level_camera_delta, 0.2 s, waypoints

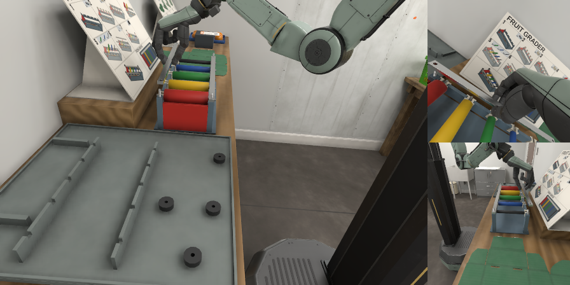R -121 251 835, -12 99 2, -99 -12 2, 10, tips 19 41 148, 31 70 150, 8 71 149, -14 52 67. Base. Camera 1268, 4 55 83, 100 -8 0

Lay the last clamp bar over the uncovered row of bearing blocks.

R500505500499502499490t503526490i498488496m499489495r500499501 B500500500
